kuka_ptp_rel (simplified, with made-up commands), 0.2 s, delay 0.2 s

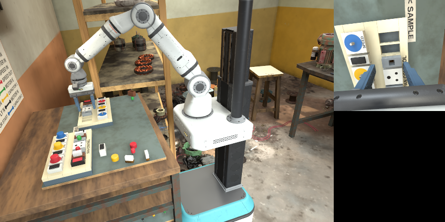R joints 11 29 94 0 57 -99, 606 -110 86, -1 0 -100, 100 -4 -1, 60. Torso joints 434. Base. Camera 485 962 566, -23 -85 -47, -95 30 -7

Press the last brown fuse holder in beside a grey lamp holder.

PTP_REL {A1 5.14, A2 -3.73, A3 5.96, A4 -0.17, A5 -2.16, A6 3.16}
